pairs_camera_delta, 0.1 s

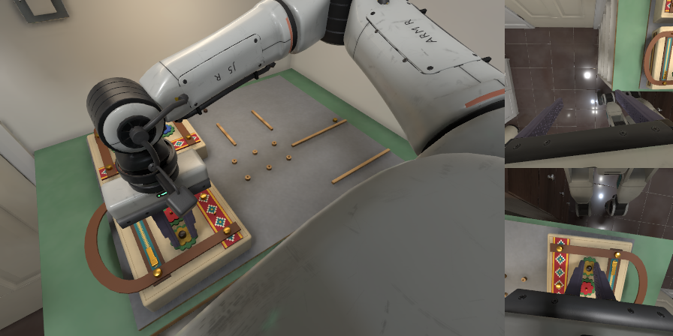R -127 120 440, 1 67 74, -84 40 -36, 22. L -430 194 150, 0 67 75, 75 -49 44, 128. Base. Head -41 48. Camera 488, 0 -67 -75

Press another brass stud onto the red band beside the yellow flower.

R: position x=+0 y=-1 z=-1 rotation rx=+0.0 ry=-0.1 rz=-0.1 | L: position x=+0 y=+0 z=+0 | base forward=+0 left=+0 turn_left=+0.0 | head pan=+0.1 tilt=+0.0
